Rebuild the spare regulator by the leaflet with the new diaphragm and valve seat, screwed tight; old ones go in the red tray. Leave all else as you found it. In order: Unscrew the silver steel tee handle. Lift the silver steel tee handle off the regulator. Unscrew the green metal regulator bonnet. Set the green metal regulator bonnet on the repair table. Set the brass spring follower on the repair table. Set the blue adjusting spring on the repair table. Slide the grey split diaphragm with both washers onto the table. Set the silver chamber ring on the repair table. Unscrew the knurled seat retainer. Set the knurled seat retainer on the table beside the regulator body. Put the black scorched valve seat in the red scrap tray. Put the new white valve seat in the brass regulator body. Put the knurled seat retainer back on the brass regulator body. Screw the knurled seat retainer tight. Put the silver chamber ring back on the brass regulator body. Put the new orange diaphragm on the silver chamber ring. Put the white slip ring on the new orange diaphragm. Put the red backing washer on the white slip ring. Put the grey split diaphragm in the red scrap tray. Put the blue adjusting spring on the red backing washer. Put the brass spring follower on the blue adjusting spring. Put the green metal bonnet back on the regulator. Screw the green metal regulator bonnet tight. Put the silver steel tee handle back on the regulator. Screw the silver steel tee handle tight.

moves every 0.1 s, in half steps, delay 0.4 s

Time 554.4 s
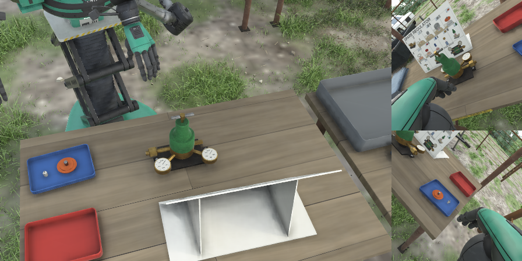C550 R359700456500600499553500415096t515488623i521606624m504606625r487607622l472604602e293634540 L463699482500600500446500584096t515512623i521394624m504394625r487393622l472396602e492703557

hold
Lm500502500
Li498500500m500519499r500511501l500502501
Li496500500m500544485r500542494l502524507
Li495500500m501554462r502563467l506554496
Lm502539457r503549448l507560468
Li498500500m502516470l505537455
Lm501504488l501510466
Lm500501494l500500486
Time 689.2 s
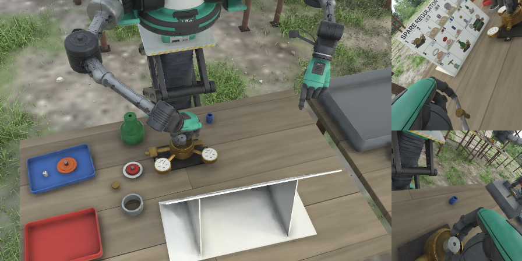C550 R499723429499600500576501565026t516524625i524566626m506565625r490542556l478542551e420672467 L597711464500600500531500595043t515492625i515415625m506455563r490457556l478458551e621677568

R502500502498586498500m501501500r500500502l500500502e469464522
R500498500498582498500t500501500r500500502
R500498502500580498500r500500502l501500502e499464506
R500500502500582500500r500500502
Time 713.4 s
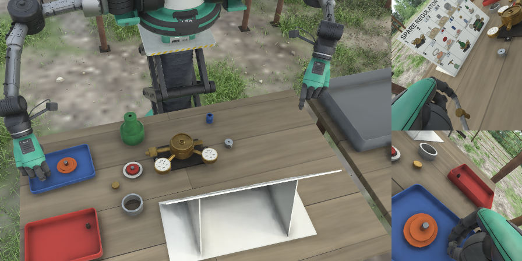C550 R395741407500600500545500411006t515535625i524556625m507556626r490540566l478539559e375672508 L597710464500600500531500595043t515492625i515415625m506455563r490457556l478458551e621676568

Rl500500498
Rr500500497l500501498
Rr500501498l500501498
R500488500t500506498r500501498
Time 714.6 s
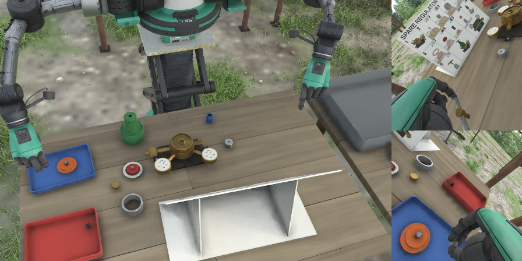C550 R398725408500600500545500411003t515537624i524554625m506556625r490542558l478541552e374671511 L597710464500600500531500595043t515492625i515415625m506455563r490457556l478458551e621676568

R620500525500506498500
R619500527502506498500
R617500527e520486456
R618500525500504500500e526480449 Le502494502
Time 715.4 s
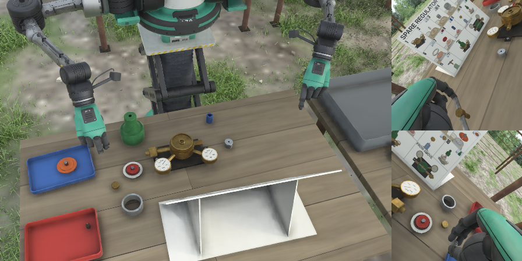C550 R447718418500600500538500407003t515537624i524555625m506556625r490543556l478542551e378667501 L597710464500600500531500595043t515492625i515415625m506455563r490457556l478458551e621675568

R619498527500506500500
R613500527500506498500e578476435
R608500524500506498500e583474441
R586504519
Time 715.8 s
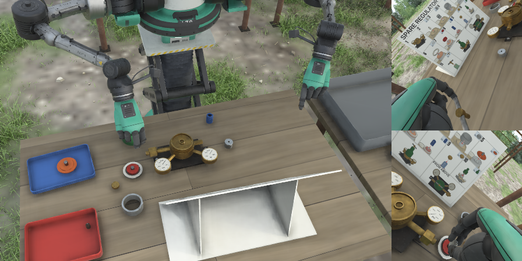C550 R473719423500600500533500406003t515537624i524555625m506556625r490543556l478542551e389663486 L597710464500600500531500595043t515492625i515415625m506455563r490457556l478458551e621676568

R555516512500502500500
R525518508
R508510503
hold
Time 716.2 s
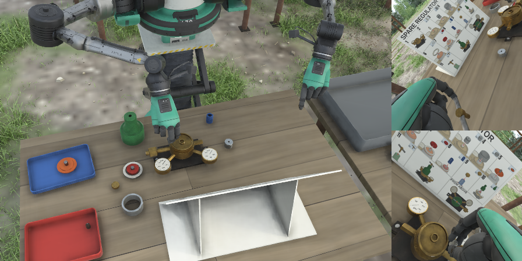C550 R495719428500600500529500404003t515537624i524555625m506556625r490543556l478542551e406658474 L597711464500600500531500595043t515492625i515415625m506455563r490457556l478458551e621676568

Rt499507498i499496499
hold
R500502500498500498500
R500506502494500497500t500506498i499497499
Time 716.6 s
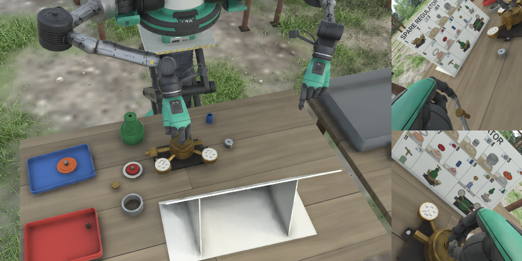C550 R499722429500600500529500404003t515537624i524555625m506556625r490543556l478542551e409659472 L597710464500600500531500595043t515492625i515415625m506455563r490457556l478458551e621676568

R500510502492500497500t500505498i500498499m500497498r500500501l501499501
R500510502r500499501
R500510502m500497499r500499501
R500510500r500500501l500500501
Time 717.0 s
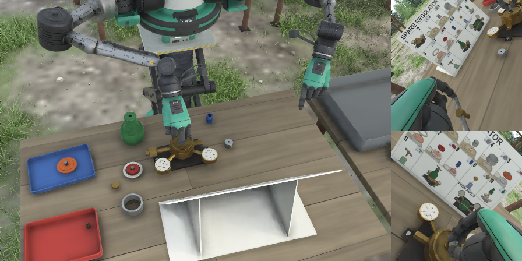C550 R499722429501600498529498404003t514537624i524554625m506556625r490543556l478542551e408660472 L597711464500600500531500595043t515492625i515415625m506455563r490457556l478458551e621676568

R500510500
R500512500
R500498500t501507498i499498499
Rt501508498r500500499l501500499
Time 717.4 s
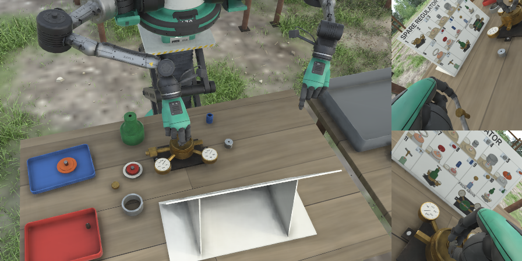C550 R499724429502600496529496404003t514537624i524554625m506556625r490542558l478541552e408661472 L597710464500600500531500595043t515492625i515415625m506455563r490457556l478458551e621676568

R500500500
Rt501507498m500496498
hold
hold
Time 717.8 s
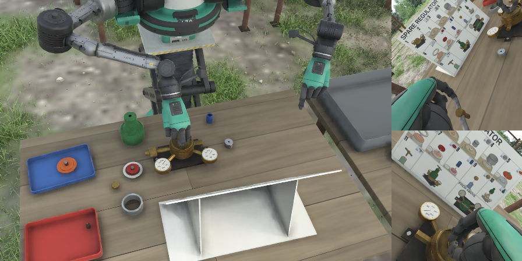C550 R499724429502600496529496404003t515537624i524555625m506557625r490542558l478541553e408661472 L597711464500600500531500595043t515492625i515415625m506455563r490457556l478458551e621676568

Rt500504499i499498500m500498499
Rt500501500i500499500m500499500
Rt500499500i500501500m500501500
Rt500499499i500502499m500502500
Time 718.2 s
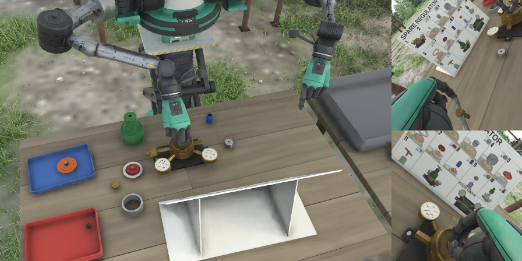C550 R499724429502600496529496404003t515537624i524555625m506556625r490542557l479541552e408661472 L597710464500600500531500595043t515492625i515415625m506455563r490457556l478458551e621676568

Rt500498499i500503499m500503500
Rt500498500i500503500m500503500
Rt500495501i500506501m500507501r500500502l500499502
Ri500506501r500499504l501498503
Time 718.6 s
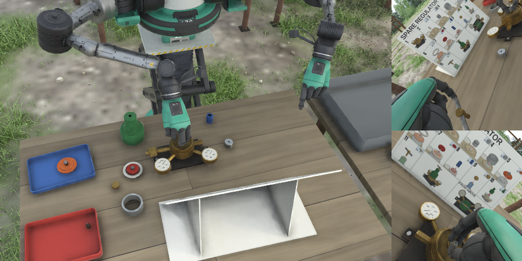C550 R499724429502600496529496404006t515535624i524556625m506557625r490542557l479541552e408661472 L597710464500600500531500595043t515492625i515415625m506455563r490457556l478458551e621676568

Rm500503500r500499503l500499505
hold
Rr500500502l500500503
hold
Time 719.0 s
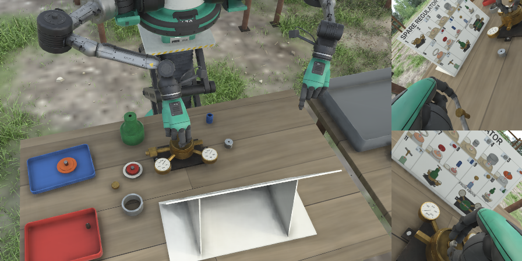C550 R499724429502600496529496404017t515531624i524562625m506564625r490542559l479540554e408661472 L597710464500600500531500595043t515492625i515415625m506455563r490457556l478458551e621676568

Rr500500502l500500502
Rr500500502
Rr500500502l500500501
R498492500t500496500i500504500m500504500r500500502
R500474502t500491500i500509500m500508500
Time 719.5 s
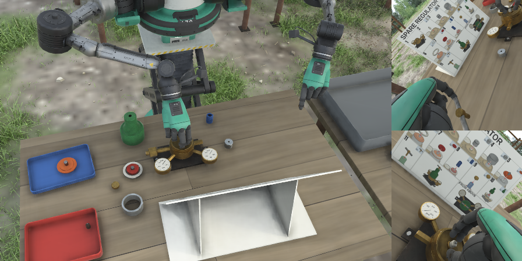C550 R499724429502600496529496404019t515530625i524564625m506564625r490541563l478540559e408661472 L597710464500600500531500595043t515492625i515415625m506455563r490457556l478458551e621676568

R514462504r500499501
R549464513502500502500r500499501
R582474522i500501500e575480470
R607488530504502503500e598480468
R615500531e613486472
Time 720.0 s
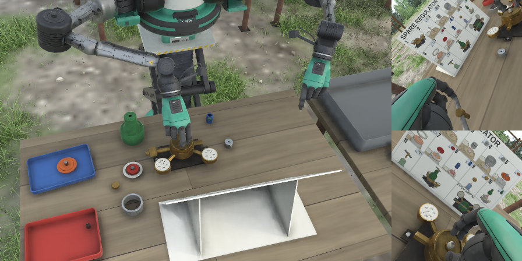C550 R500720429502600496529496404033t515523625i524571625m506571625r490541565l478540559e409660472 L597710464500600500531500595043t515492625i515415625m506455563r490457556l478458551e621676568

R615510531504500503500
R601528529
R573558523
R542576514e553536496
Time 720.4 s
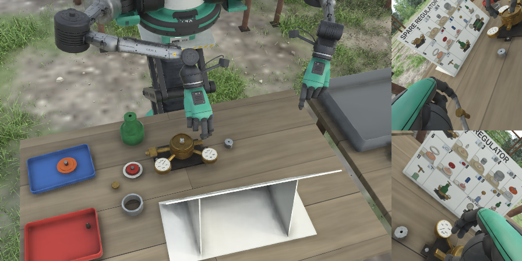C550 R521717435500600499528499404036t515521625i524572625m506572625r490540566l478540559e429656466 L597710464500600500531500595043t515492625i515415625m506455563r490457556l478458551e621676568

R517568507e527530498
R502544500e508518499
R498520500500500498500
hold
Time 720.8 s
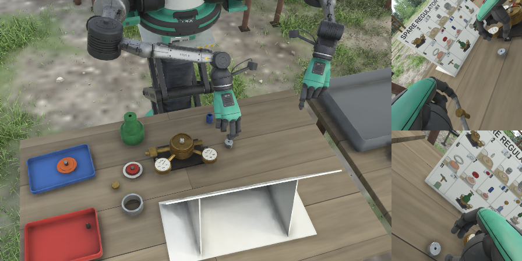C550 R538728440499600500528501404036t515521625i524572625m506572625r490540566l478540559e447661464 L597711464500600500531500595043t515492625i515415625m506455563r490457556l478458551e621676568

hold
hold
R498514500
R498530502
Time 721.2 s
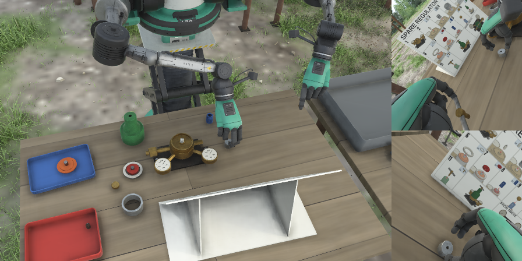C550 R538734440500600500528500404036t515521625i524572625m506572625r490540566l478540559e448664464 L597710464500600500531500595043t515492625i515415625m506455563r490457556l478458551e621675568

R498538502
R498532502
R498520502
hold
hold
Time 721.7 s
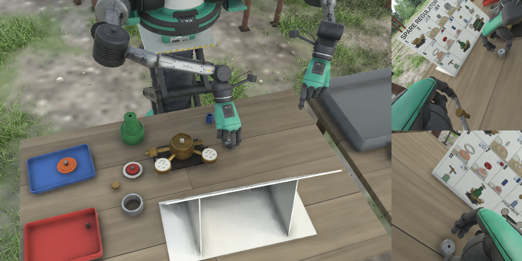C550 R538738440500600500528500404036t515521625i524572625m506572625r490540566l478540559e448667463 L597711464500600500531500595043t515492625i515415625m506455563r490457556l478458551e621675568

hold
Rt500506500i500495500m500496500
hold
Rt500506500i500495500m500496500
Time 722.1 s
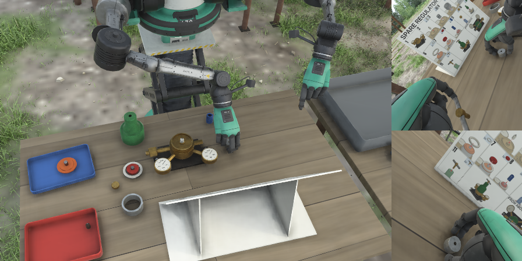C550 R538742440500600500528500404036t515521625i524572625m506572625r490540566l478540559e448668463 L597710464500600500531500595043t515492625i515415625m506455563r490457556l478458551e621675568

Rt500505500i500495500m500496500
Rt500505500i500495500m500496500
Rt500500499i500499500m500496501
Rt500500499m500496500
Rt501507498i499496499m500499499
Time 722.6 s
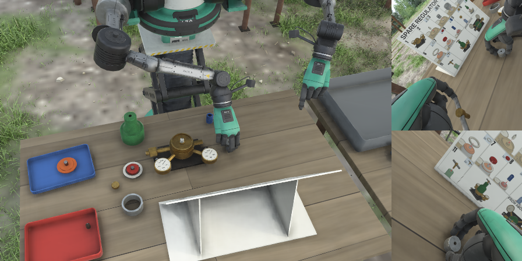C550 R538742440500600500528500404025t515527625i524567625m506567625r490540566l478540559e448668463 L597710464500600500531500595043t515492625i515415625m506455563r490457556l478458551e621675568

Rt501515497i499493498m500497498r500500497l501500498
Rt501516496i499493498
Rt501514497m500495498r500500497l501500497
Ri499492498r500500497
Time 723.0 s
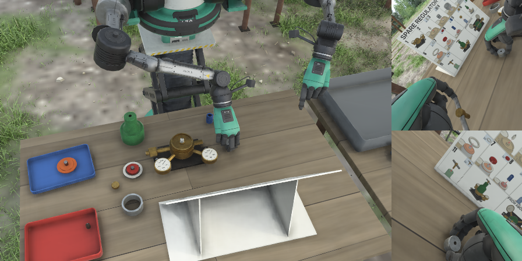C550 R538742440500600500528500404023t515527624i524565626m506564626r490540566l478540559e448668463 L597711464500600500531500595043t515492625i515415625m506455563r490457556l478458551e621675568

Rr500500497l500500498
Rt502514496m500494498r500500497l500500498
Rr500500497l500501498
R498490500t502515496l500501498
